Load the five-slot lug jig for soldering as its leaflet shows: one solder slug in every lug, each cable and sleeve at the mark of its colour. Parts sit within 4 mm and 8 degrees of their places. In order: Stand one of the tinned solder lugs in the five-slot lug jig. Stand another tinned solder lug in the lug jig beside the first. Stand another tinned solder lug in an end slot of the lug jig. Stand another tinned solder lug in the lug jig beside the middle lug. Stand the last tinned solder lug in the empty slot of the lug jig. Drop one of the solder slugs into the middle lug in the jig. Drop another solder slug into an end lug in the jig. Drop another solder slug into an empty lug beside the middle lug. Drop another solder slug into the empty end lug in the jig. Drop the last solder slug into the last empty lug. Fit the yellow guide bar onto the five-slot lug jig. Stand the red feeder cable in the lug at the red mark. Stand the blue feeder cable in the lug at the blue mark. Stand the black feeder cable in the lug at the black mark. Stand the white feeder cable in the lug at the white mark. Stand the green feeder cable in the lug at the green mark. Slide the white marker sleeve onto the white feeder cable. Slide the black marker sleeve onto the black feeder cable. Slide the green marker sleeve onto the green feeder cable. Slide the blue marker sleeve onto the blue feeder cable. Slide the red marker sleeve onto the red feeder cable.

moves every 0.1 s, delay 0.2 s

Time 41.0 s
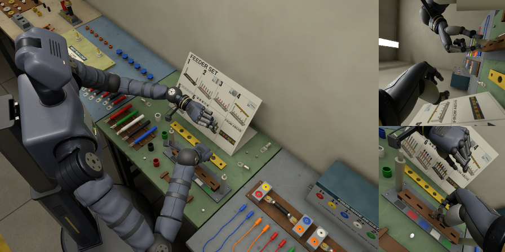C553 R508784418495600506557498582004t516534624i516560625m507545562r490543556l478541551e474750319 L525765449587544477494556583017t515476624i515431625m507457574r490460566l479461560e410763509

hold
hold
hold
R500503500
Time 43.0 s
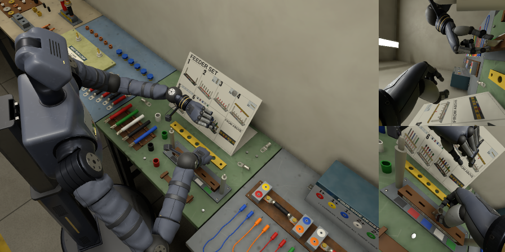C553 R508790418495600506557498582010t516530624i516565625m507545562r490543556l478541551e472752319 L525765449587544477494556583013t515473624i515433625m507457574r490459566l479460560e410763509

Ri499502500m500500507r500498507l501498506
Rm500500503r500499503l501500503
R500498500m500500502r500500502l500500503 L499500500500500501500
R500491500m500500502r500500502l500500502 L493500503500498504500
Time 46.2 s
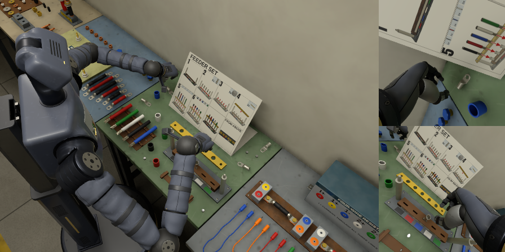C553 R508765418495600506557498582014t515527624i515568625m506544574r490540566l479540559e481744321 L473790539478589541412500453016t515474624i515431625m507457574r490460566l479460560e386742535

L501510499
hold
hold
hold
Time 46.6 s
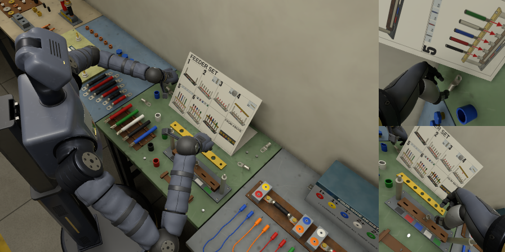C553 R508765418495600506557498582014t515527624i515568625m506544574r490540566l479540559e481744321 L474795538478589541411500454016t515474624i515431625m507457574r490460566l479460560e386744534

L500501499500496500500
L501502499500492500500
L501504499500491499500
L501506500500490499500
L500509500499490500500
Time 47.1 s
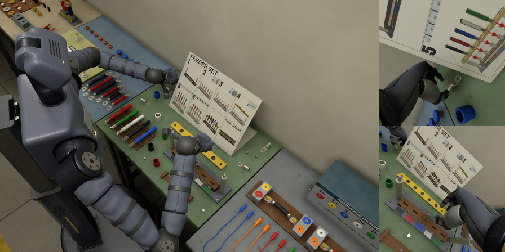C553 R508765418495600506557498582014t515527624i515568625m506544574r490540566l479540559e481744321 L474796538475589539415500447016t515474624i515431625m507457574r490460566l479460560e388746532

L500511499499490500500
L500511499500493500500
L500509500
L500507500500499500500
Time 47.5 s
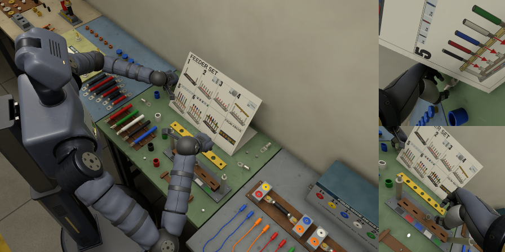C553 R508765418495600506557498582014t515527624i515568625m506544574r490540566l479540559e481744321 L474801538470589534424500435016t515474624i515431625m507457574r490460566l479460560e392750529

L499505500
hold
L500501500
hold
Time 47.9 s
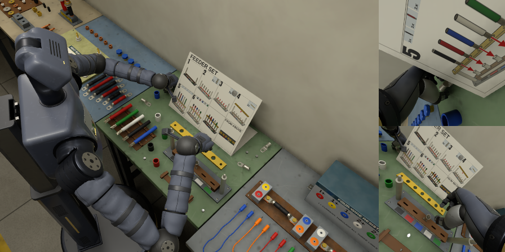C553 R508765418495600506557498582014t515527624i515568625m506544574r490540566l479540559e481744321 L473803538470589534425500434016t515474624i515431625m507457574r490460566l479460560e392751529

hold
L500500500t500497500i500502500
Lt500496499i500503499m500500497r500500498l500500498
R500500501 L500498500r500500497
R501499506499500496500 L500491500t500497500i500503500m500500497r500500497l500500497
R501498511497501492500 L500482500499499500500t500497500i500502500m500500497r500500497
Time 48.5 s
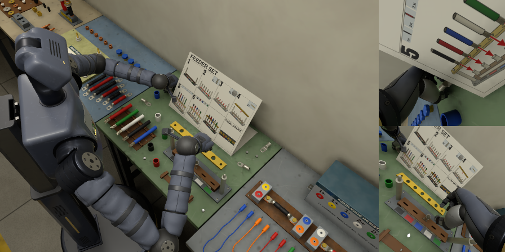C553 R508765418495600506557498582014t515527624i515568625m506544574r490540566l479540559e481744321 L474803538470589534425500434011t515471623i516434624m507456572r490460564l479460558e392751529

R496497518494502487500 L499473498495496500500t500501501i500499501m500500503r500500503l500501502
R491497523491503482500 L499468496490493500500t500498501i500502501
R482497526490503477500 L498469492485491500500t500498501l500500503
R474498525490503474500 L497473488481489500500t500496500i500504500r500499501e507493504
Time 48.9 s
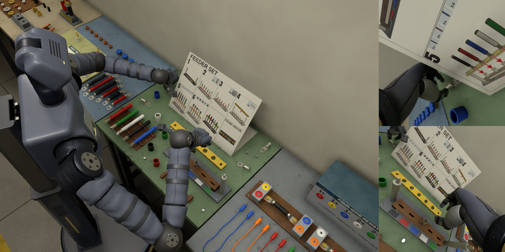C553 R507764425513599498558494581014t515527624i515568625m506544574r490540566l479540559e484747331 L473792536469591526429495430010t515470624i516435625m507457573r490461565l479461559e393748530

R468498521495501472500e502511538 L496475485479488500500t500495500i500506500
R473498515500499476500 L496481487483491500500t500495500
R486499506501499487500 L499491492492496500500t500495500i501505500
L500498497498499501500t500495500i501506500
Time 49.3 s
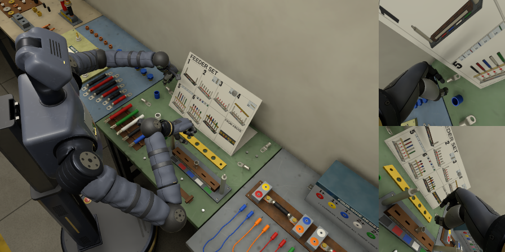C553 R497762434549587490555478581014t516527624i515568625m506544574r490540566l479540559e485751346 L472782530468594495440475424001t515465625i516441626m507456574r490460566l479461560e395746531

L501501500t500495500i501506500
Lt499495500i500506500
Lt500496499i501505499r500500499
Lt500492497i501509497m500500498r500500498l500500498
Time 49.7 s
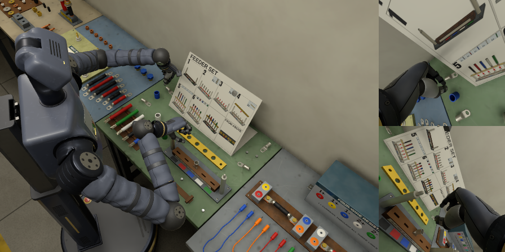C553 R496763434552585490554476581014t516527624i515568625m506544574r490540566l479540559e485752347 L472782529467594493441473424000t515460625i516446626m507456574r490460566l479461560e396746531

L500500501501501500500t501491497i502509497m500500497
L501502503504504500500t501498498i500500499m500500498
R500500500 L502505506507507499500t500509500i498486502m500500501r500500501l501500501
L502508509511510499500t500515499i498486500m500500503
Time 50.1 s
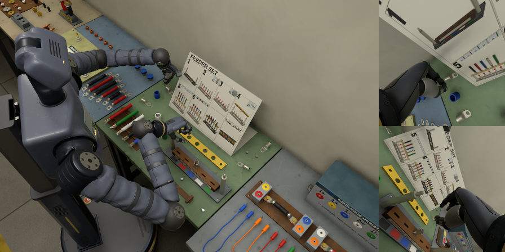C553 R496762434552585490554476581014t516527624i515568625m506544574r490540566l479540559e485752347 L472782530467594496439475425000t515461625i517450625m507456572r490460565l478461558e395746531

L502510510514513499500t500513500i498482500
L502511509515514499500
L501512508514514499500t500502500i499494499
L500515506513513499500i500498500
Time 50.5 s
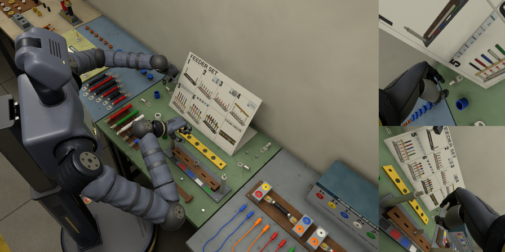C553 R496762434552585490554476581014t516527624i515568625m506544574r490540566l479540559e485752347 L473786535469593520426490434015t515474624i515433626m507456574r490460566l479461559e392745532

L500517505511511499500
L500518502507506499500
L500515500
L500509499
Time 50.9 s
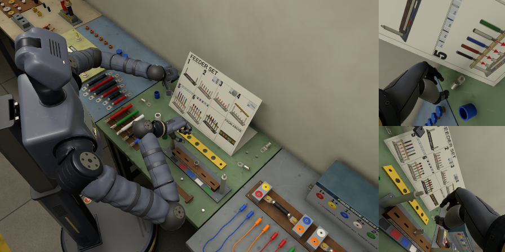C553 R496762434552585490554476581014t516527624i515568625m506544574r490540566l479540559e485752347 L473793538475589538417500445016t515475624i515432625m507456575r490460566l479461559e388746532

L500503500
hold
L500499500
hold
hold
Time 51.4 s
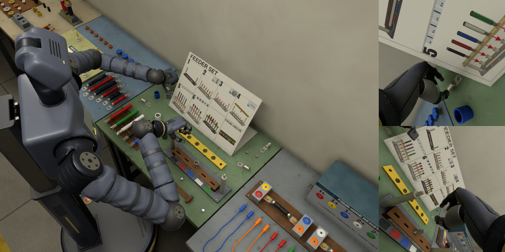C553 R496762434552585490554476581014t516527624i515568625m506544574r490540566l479540559e485752347 L473795538475589539417500445016t515475624i515431625m507456575r490460566l479461559e388747532

L500503500
L500507500
L500510500499501500500
L500511500
L500511500
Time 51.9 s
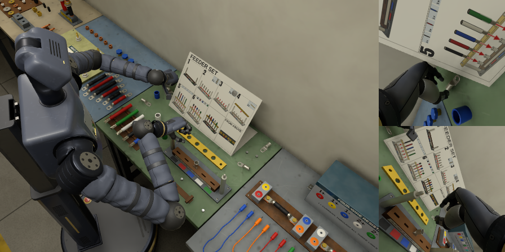C553 R496762434552585490554476581014t516527624i515568625m506544574r490540566l479540559e485752347 L473798538475589538416500445016t515475624i515431625m507456575r490460566l479461559e388748531

L500510500
L500508500
L500506499
L500503499
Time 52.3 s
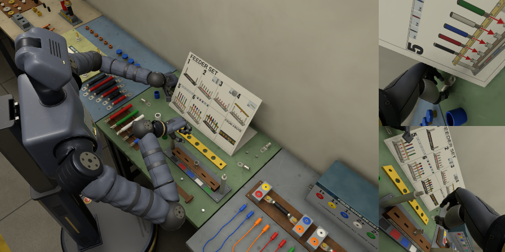C553 R496762434552585490554476581014t516527624i515568625m506544574r490540566l479540559e485752347 L474802538475589538416500446016t515475624i515431625m507456575r490460566l479461559e388749530

hold
hold
Lt500495500i500505500
hold
Li500506500
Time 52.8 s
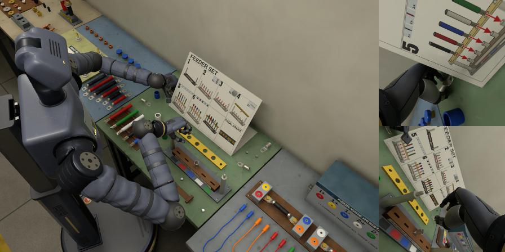C553 R496762434552585490554476581014t516527624i515568625m506544574r490540566l479540559e485752347 L474803538475589538416500446014t515474624i515432626m507456575r490460566l479461559e388749530

Lt500496500i500506500
Li501506500
Lt500497500i501506500
Lt500499500i500503499
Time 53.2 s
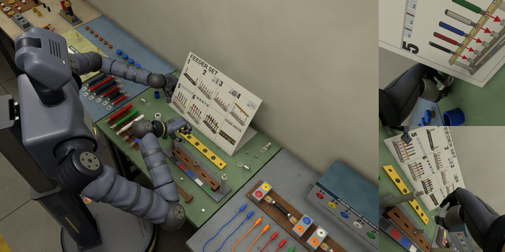C553 R496762434552585490554476581014t516527624i515568625m506544574r490540566l479540559e485752347 L474803538475589538416500446006t515469624i515439626m507456575r490460566l479461559e388749530

Lt501495498i501507497m500500498r500500499l500500499
Lt501491497i502509496m500500497r500500497l500500497
Lt501493498i501505498m500500497
Lt500495499i500502500m500500497r500500497
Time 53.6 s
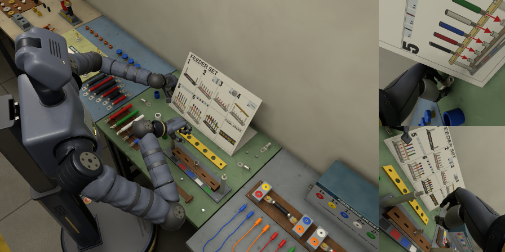C553 R496762434552585490554476581014t516527624i515568625m506544574r490540566l479540559e485752347 L473803538475589538416500446005t515468624i516442625m507456572r490460564l479461557e388749530

L500500500m500500497r500500497l500499498
Li500503499m500500497r500499498
Lt501496499i501504499
hold
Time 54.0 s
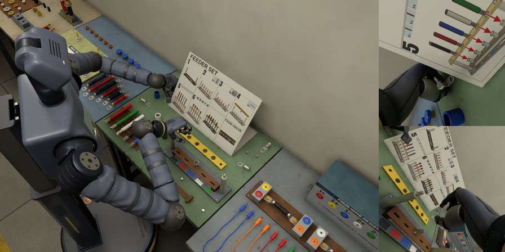C553 R496762434552585490554476581014t516527624i515568625m506544574r490540566l479540559e485752347 L473803538475589538416500446005t515468624i516440626m507456569r490460561l479460555e388749530

R498500501501500499500 L500497500
R494500506503499495500 L500489500
R490501511505498491500 L500479500499500500500
R487501512507497487500 L500470500494497501500e503487509
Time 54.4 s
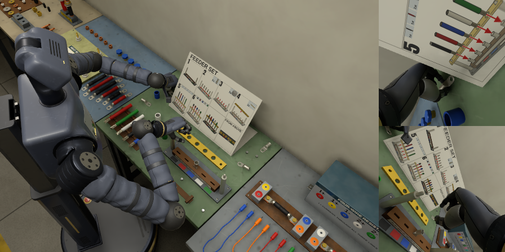C553 R495762435554584492553473581014t516527624i515568625m506544574r490540566l479540559e484753348 L474801538475589538416500446005t516468624i516440626m507456568r490459561l479460555e388749531

R486501510509496484500 L500464499489494501500
R484499509512495480500 L500463496484492501500t500495499i500505499r499500499
R483497506513495476500e490508492 L500467493481491501500i500504499m500500499
R482495501514495474500e492506489 L501470491480491502500
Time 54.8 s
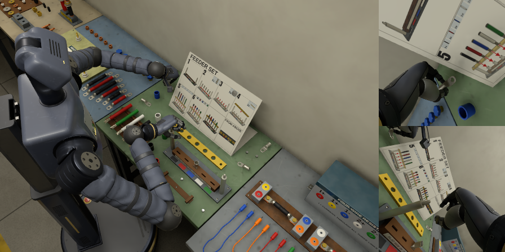C553 R490762440572569506539451578014t516527624i515568625m506544574r490540566l479540559e481757347 L473787536472593522420491440005t516468624i516440626m507456568r490459561l479460555e390744534

R482493496514495474500e492504486 L501474489479490502500t501496499
R483492492514495473500e493502485 L500477486479489502500
R484492488513496473500e495500487 L500480483479488503500
R481492484512497473500e496501490 L500482480480487504500t500496499e514498498
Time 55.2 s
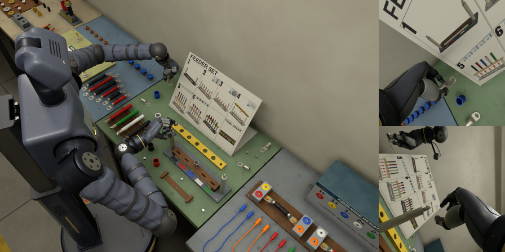C553 R483758440591533523510427567014t516527624i515568625m506544574r490540566l479540559e477759342 L473776530469594489430470435005t516468624i516440626m507456568r490459560l478460555e394742534

R476491485510499473500e495504496 L500484478481486506500e515492502
R464490496503501478500e490512510 L501485476483484509500e516488503
R459489510494504486500e485519523 L500487473485483512500e519486503
R468491528486506498500e482521534 L500489470487481516500e522485501
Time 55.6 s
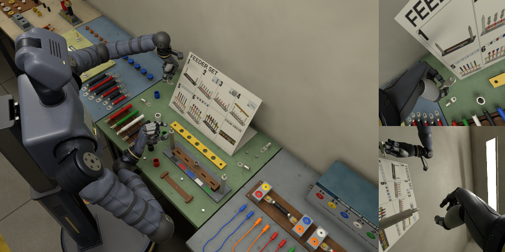C553 R471753435596495527479421558014t516527624i515568625m506544574r490540566l479540559e474761341 L473768519467584456448446434005t516468624i516440626m507456568r490459560l478460555e400739535

R482493540482506507500e481520541 L500491467489480519500e525483500
R493495540483504511500e484515540 L501492464492480521500t500494498i501505498l500500499e526477501
R500498533488502510500 L500493460493481522500t500493498i501506498m500500499r500499499e526475501
R505504522494501506500 L500493453493481522500t500492498i501507498m500500498r500499498l500500498e526481496
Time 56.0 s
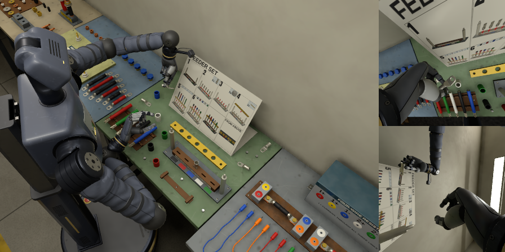C553 R462750449598505520488435575014t516527624i515568625m506544574r490540566l479540559e467769357 L473763504464566434485426435005t516468624i516441626m507456568r490459560l478460555e410731535

R507508511498500502500 L500493447494484519500i501508498m500500497r500499498l501499498e524490492
R505505504 L500494445497491511500t501491497i502509497r500499498e521489493
L500495446499496504500m500499498r500499498l500499498e519484495
L499496453m500499498r500499498e517482496
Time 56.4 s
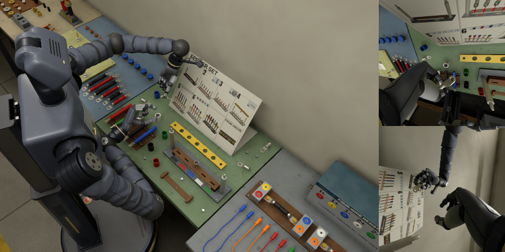C553 R464753456598511519492439579014t516527624i515568625m506544574r490540566l479540559e466770362 L473760482464551422519422441004t515467624i516441626m507456565r490458558l479459552e420725533

L499498462i501509497e515484496
L500499473e512488496
R500500500 L500499482e508494496
L500499491t500494498i500506498
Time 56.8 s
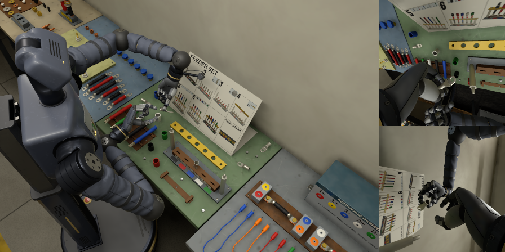C553 R464752456598511519492439579014t516527624i515568625m506544574r490540566l479540559e466770362 L473759466465550421520422441005t516467624i516441625m507455563r490457556l478458551e427718531

Lt500497499i500503499m500500501r500500501l501500501
L500500500499500500500m499501502r500501502l501501502
Lm499501503r500501503
R500500500500501501500 Lm500501503l500501502
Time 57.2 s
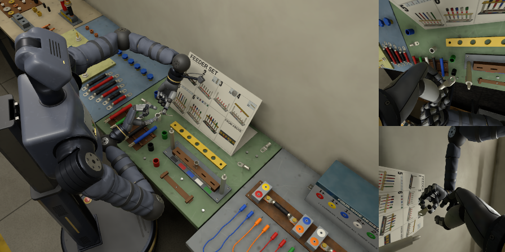C553 R464752456598511519491439579014t516527624i515568625m506544574r490540566l479540559e466770362 L473759463465550421520421442005t515468624i516440625m507455564r490458557l478459552e428718531

R501500501500502503500
R502501503501504505500
R504502505501505506500
R505504507501505506500
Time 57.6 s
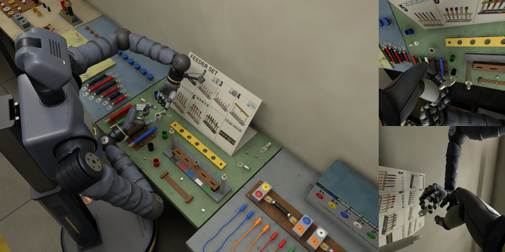C553 R464753456598515516497438579014t516527624i515568625m506544574r490540566l479540559e464771363 L473759463465550421520421442005t515468624i516440625m507456567r490458559l478460554e428718531

R507506508501505506500
R507508509501505506500
R507509508501503504500
R505508507
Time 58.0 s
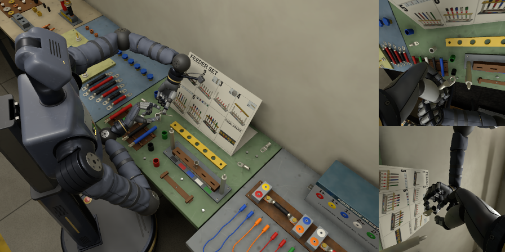C553 R467756459597523509508438578014t516527624i515568625m506544574r490540566l479540559e460773368 L473759463465550421520421442005t515468624i516440625m507456567r490458559l478460554e428718531

R504506505
R503503503
hold
R500500500500501500500
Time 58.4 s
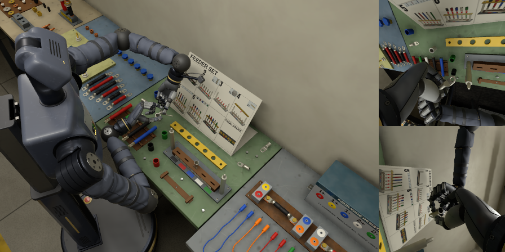C553 R469759462597524508510437577014t516527624i515568625m506544574r490540566l479540559e460773369 L473759463465550421520421442005t515468624i516440625m507456567r490458559l478460554e428718531

hold
hold
Rt499504500i500495500
hold
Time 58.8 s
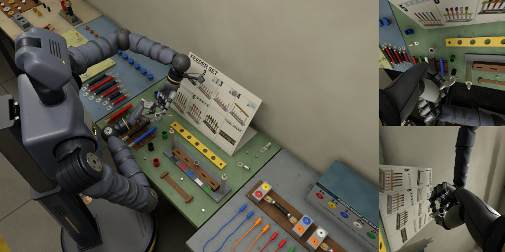C553 R469759462597524507510437577014t515527624i515568625m506544574r490540566l479540559e459773369 L473759463465550421520421442005t515468624i516440625m507456567r490458559l478460554e428718531

Rt500504500i501494500
Rt500504500i501494500
Rt500504500i500494500
Rt500504500i500499500
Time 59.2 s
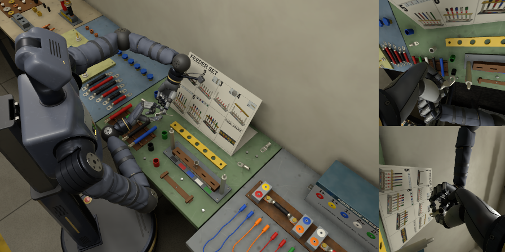C553 R469759462597524507510437577007t515531624i516562626m506544574r490540566l479540559e459773369 L473759463465550421520421442005t515468624i516440625m507456567r490458559l478460554e428718531

Rt500502499i500496498
Rt501506498i502491497m500500498r500500498l500500499
Rt501509497i502488496m500500497r500500497l500500497
Rm500500497l501500497
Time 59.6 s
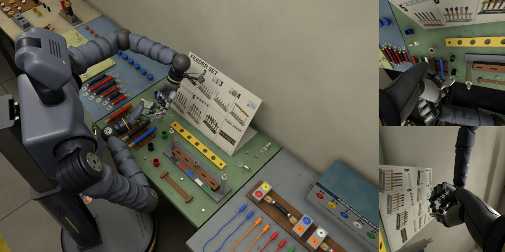C553 R469759462597524507510437577005t515532624i516560625m506544574r490540565l479540559e459773369 L473759463465550421520421442005t516468624i516440625m507456567r490458559l478460554e428718531

Rm500500497r500500497
Rm500500497r500500497l501501498
Rm500500497l500500498
Rt500507498i501492498m500500497r500500497l500500498
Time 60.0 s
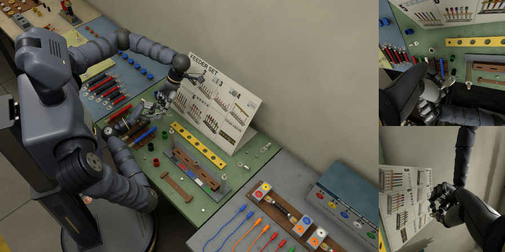C553 R469759462597524507510437577004t515533624i516560625m506544570r490540562l479540556e459773369 L473759463465550421520421442005t516468624i516440625m507456567r490458559l478460554e428718531

Rt500503499i500495499m500500497l500500498
Rm500500497r500501499l500501499 Lt500498500i500503500m500500501
Rm500500499r500502500 Lt500499500i500501500m500500501
Ri501495499m500500501l500500501 Lt500501500i500499500m500500499
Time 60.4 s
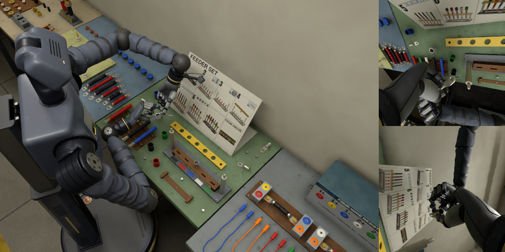C553 R469759462597524507510437577005t515532624i516560626m506544566r490540559l478540553e459773369 L473759463465550421520421442005t516468624i516440626m507456567r490458559l478460554e428718531

Ri501496499 Lt500503500i500498500m500500499
Lt500504500i500496500
Lt500506500i500493499m500500501r500500501l500500501
Lt500505500i500492499m500500502r500500502l500500502
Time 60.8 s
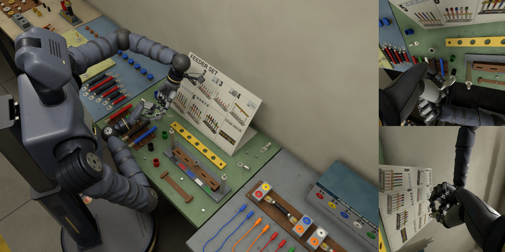C553 R469759462597524507510437577005t515532624i516560626m506544567r490542559l478540554e459773369 L473759463465550421520421442009t515471624i516437626m507456566r490458559l478460554e428718531

Lt500504501m499499504l500500503
Lm499500506r500500502l500500502
Lt500502500r500500502l500500502
R498501498 Lm500500502r500500502
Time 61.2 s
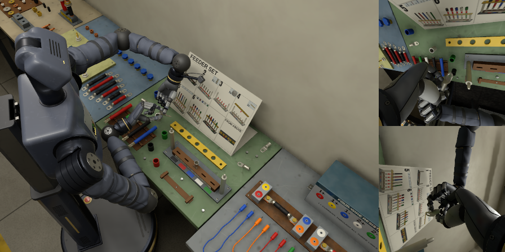C553 R469759462597525507510437577005t515532624i516560626m506544567r490542559l478540554e459773369 L473759463465550421520421442019t515476625i516429625m506456572r490458562l478460557e428718531

R493504492 Lm500500502r500500502l501500501
R488508485 Lr500500502l501500501
R486517477501499501500
R487524470502498501500e498503472 L501499501r500501501l500501501
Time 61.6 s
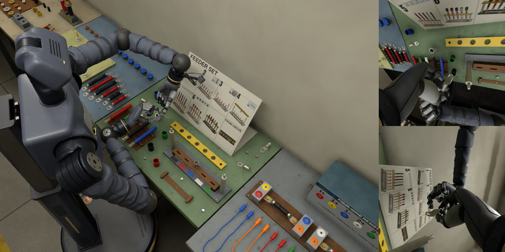C553 R466760458597525507510437577005t515532624i516560626m506544567r490542559l478540554e458774367 L473759463465550421520421442019t515477624i516429625m506457574r490458564l478460558e428718531

R489527465505497502500e502499465 L507497507r500501501
R493528462508494505500t501505499i500495498r500500501e504495457 L511496510
R500529456509492511500i500496498e509488446 L509499505498498500500r500501501l501500501
R512526455508492517500i500495499e516480442 L503504495497496500500
